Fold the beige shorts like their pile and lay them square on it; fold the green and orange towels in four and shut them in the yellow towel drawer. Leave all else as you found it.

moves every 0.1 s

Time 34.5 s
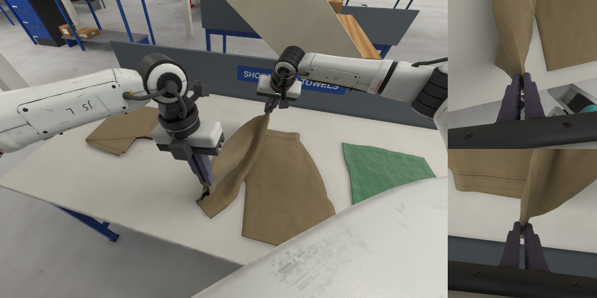C548 R548610404502589546402493519008e601540322 L495598314519598494594480474007e420532273 E474549

R517505496499501503500 L518497496500500498500
R516505496500501503500 L516497496
R515505495500501503500 L515498496
R513505496500501503500 L515498497500500499500
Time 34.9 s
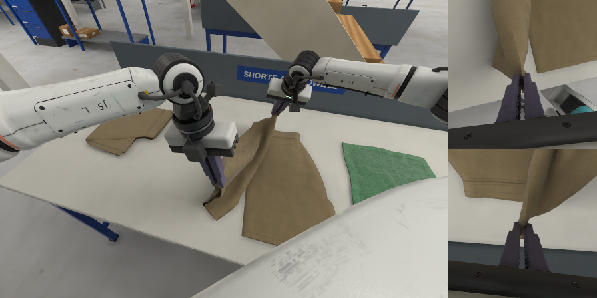C548 R555612402499589546403488520008e607540318 L502597312521598494594479474007e424532275 E474549

R508503498 L509499499
hold
hold
hold
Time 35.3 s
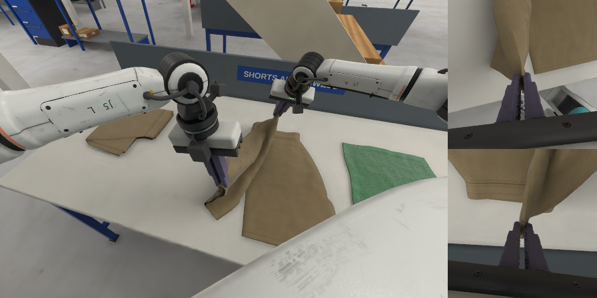C548 R556612401498589546403487520008e609540317 L503597312521598494594478474007e426532276 E474549

hold
hold
hold
hold
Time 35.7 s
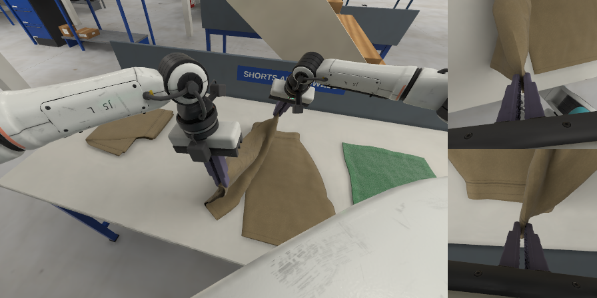C548 R556612401498589546403488520008e609540317 L503597312521598494594478474007e426532275 E474549

hold
hold
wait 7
R506503498500500501500 L503499499
R511506497499501503500 L506499498
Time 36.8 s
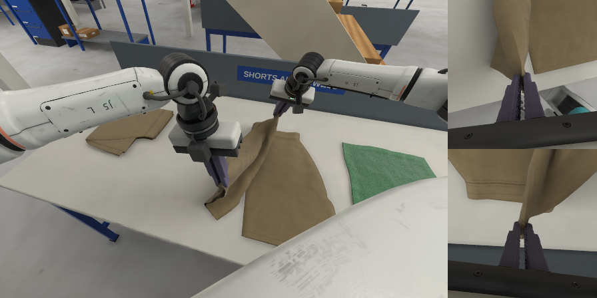C548 R556612401498589546403487520008e610540316 L503597312521598494594478474007e426532276 E474549

R514508496499501504500 L508499498500500499500
R515509496500501504500 L509499498
R515512495500501504500 L510499497499500499500
R517514495500501504500 L511499496
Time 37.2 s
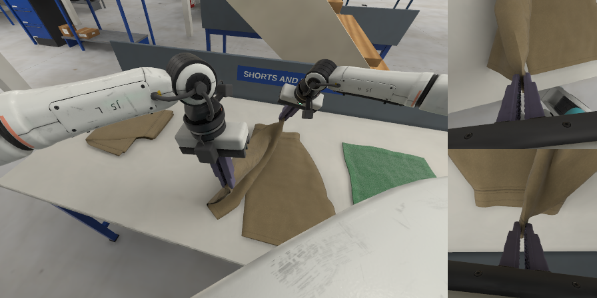C548 R563617399493589545404481522008e614541312 L508596311523597494594477474007e428532276 E474549

R517516495500501505500 L513500496
R515517496500501506500 L514500496500500499500
R513519497499501506500 L513500496
R512519497499501505500 L512500496500500499500
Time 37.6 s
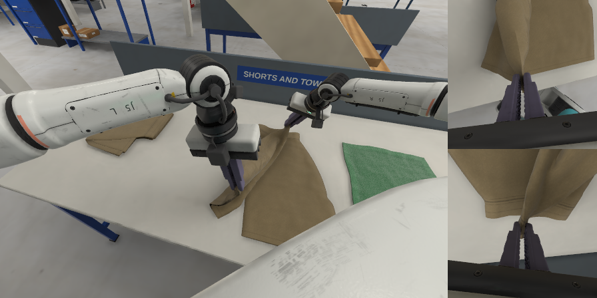C548 R570625398487589545406474524008e618541308 L513596309523597493594476474007e432532277 E474549

R509518497500501505500 L512500497500500499500
R507517498500501505500 L511500497
R506516499500501504500 L510500497500500499500
R504513499500501503500 L508500497
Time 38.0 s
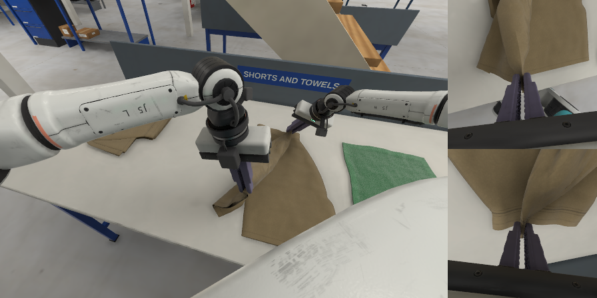C548 R573632397481588544409467525008e619542307 L518596308524597493593475474007e435533278 E474549

R502508499 L504500499499500499500
L501500500
L500500500
hold
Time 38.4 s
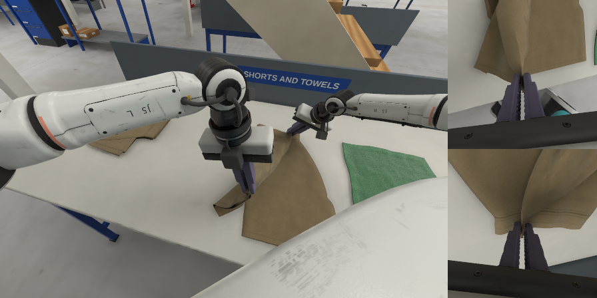C548 R574634397480587545409466526008e619543307 L519596307525596492593474474007e435533278 E474549

hold
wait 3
R502499499500500499500
R505499499499500497518
R508499498499500495500
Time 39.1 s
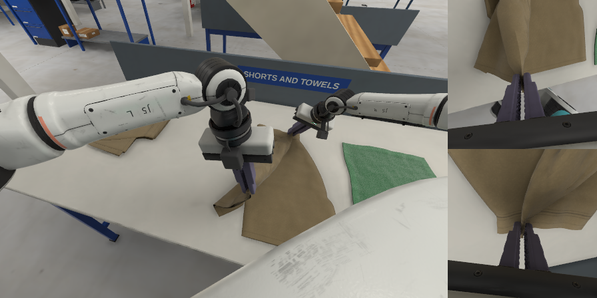C548 R575634396483588544408469526008e619543306 L519596307525596492593474474007e435533278 E474549

R509498498498500494536
R510498497498500494500
R511497498498500493540
R511498497498500493531
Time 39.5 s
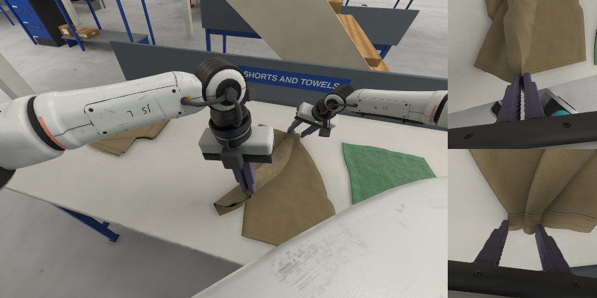C548 R580633395491591541406479527057e619542307 L519596307525596492593474474007e435533278 E474549

R509498497498500494522
R507498498499500495500
R505498498499500496500
R503499499
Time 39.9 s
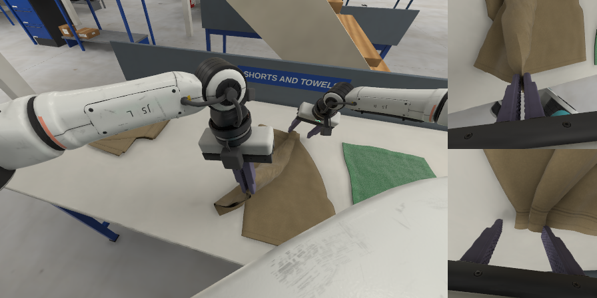C548 R583632394498592540405486527070e619542307 L519596307525596492593474474007e435533278 E474549

hold
hold
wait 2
R495500499499500497500
R490500498498500494500
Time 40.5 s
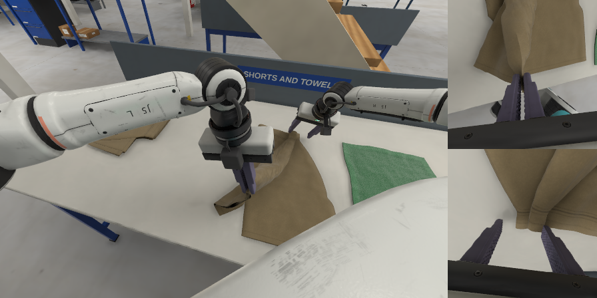C548 R582632394499592539404488527070e618542308 L519596307525596492593474474007e435533278 E474549

R487499498498500493500
R489499498498500492500
R490499498498500492500
R491500497498500491500
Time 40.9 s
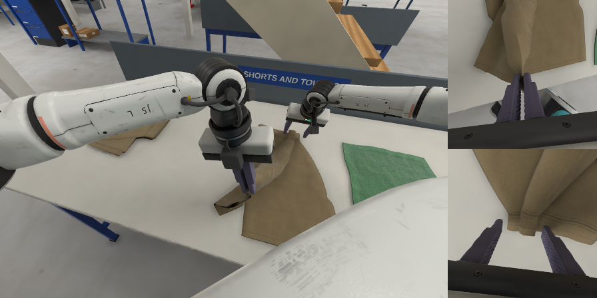C548 R577632393510593536404499527070e614544312 L519596307525596492593474474007e435533278 E474549

R493501497497500491500
R494503496497500493500
R497507494499500496500e493500506
R501510493
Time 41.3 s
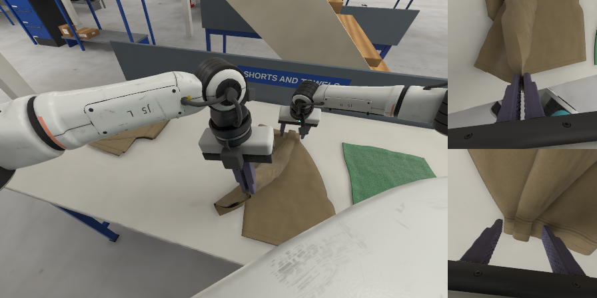C548 R575633391519592533404510527070e609545316 L519596307525596492593474474007e435533278 E474549

R508506493
R514503494
R519500496
R522500497
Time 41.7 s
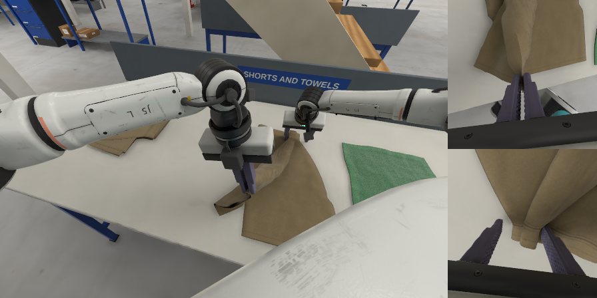C548 R580635389519592534404510527070e612544313 L519597307525596492593474474007e435533278 E474549

R520500497
R517500497
R515499497
R513499498
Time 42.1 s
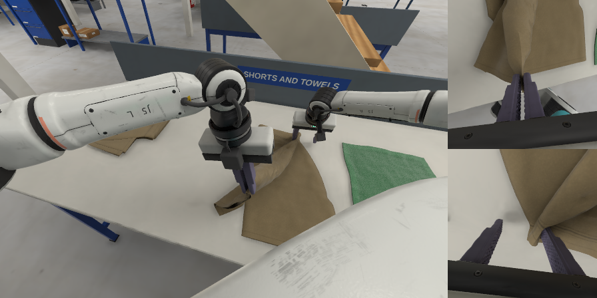C548 R588635388519592534404510527070e616543310 L519597307525596492593474474007e435533278 E474549

R513499498
R511498498
R510498499
R509498499
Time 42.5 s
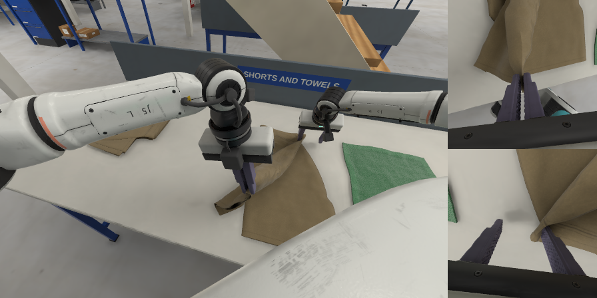C548 R593634387519592534404510527070e619542307 L519597307525596492593474474007e435533278 E474549

R506499499
hold
hold
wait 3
R505491500
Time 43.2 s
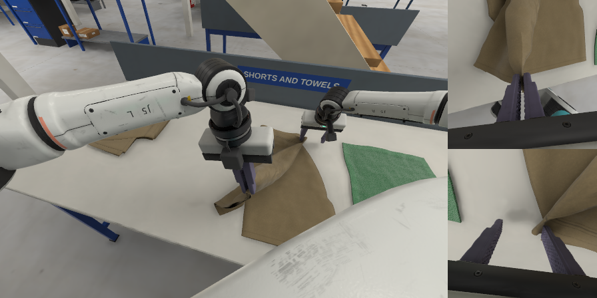C548 R594634387519592534404510527070e619541307 L519597307525596492593474474007e435533278 E474549

R510483500
R510480499499499500500
R506481497497496500500
R500481496496492501500
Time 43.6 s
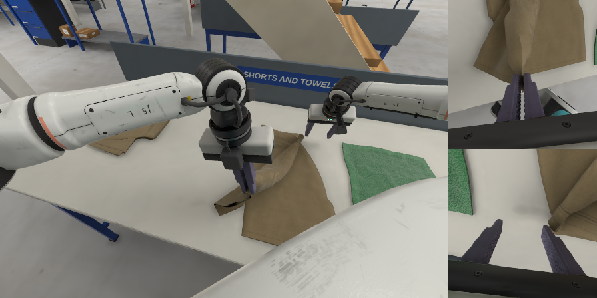C548 R598626386518593532404511524070e622539303 L519597307525596492593474474007e435533278 E474549

R497481493494489501500
R494480491492487501500
R492480488491486501500
R488479487491485502500
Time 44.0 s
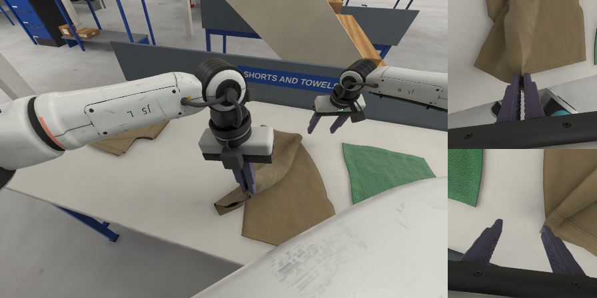C548 R596617382511596525401511504070e624537301 L519597307525596492593474474007e435533278 E474549

R483481484491484502500
R478483482491485502500
R475485481491485501500
R472488481492486501500
